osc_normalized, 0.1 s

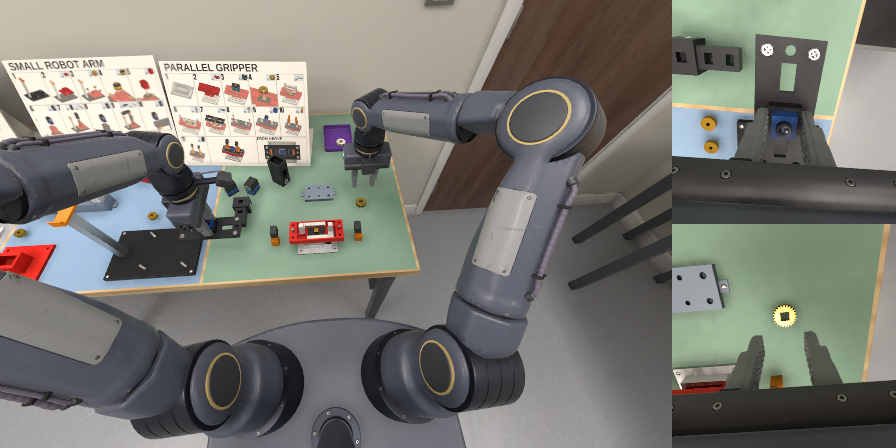R 526 -115 101, 1 0 -100, 0 -100 0, 38. L 394 271 132, 0 0 -100, -100 -1 0, 29. Base. Head -4 58. Camera 41 -4 671, 53 -4 -85, -7 -100 0

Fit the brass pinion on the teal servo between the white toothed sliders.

[-0.001, 0.000, -0.043, -0.005, 0.007, 0.000, 0.31, 0.000, 0.000, 0.000, 0.000, 0.000, 0.000, 1.00, 0.000, 0.000, 0.000, 0.000, 0.000]
